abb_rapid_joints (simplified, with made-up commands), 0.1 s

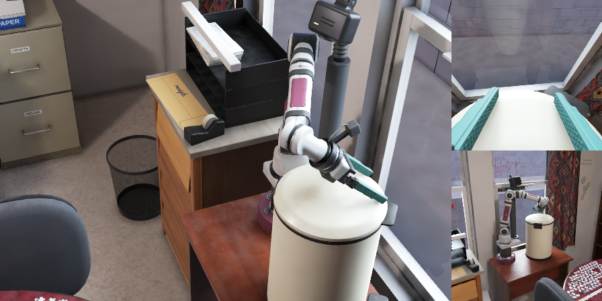R joints -61 4 102 11 113 29, -26 325 278, -76 15 -63, 20 98 0, 80. Camera 696 1220 1224, -30 -73 -61, -93 37 1
MoveAbsJ [-61.0,4.2,102.5,10.7,113.3,28.9], v10, fine, tool0;
g_MoveTo 80.0;

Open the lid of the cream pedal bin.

MoveAbsJ [-56.7,6.3,99.7,2.6,121.3,19.7], v400, fine, tool0;
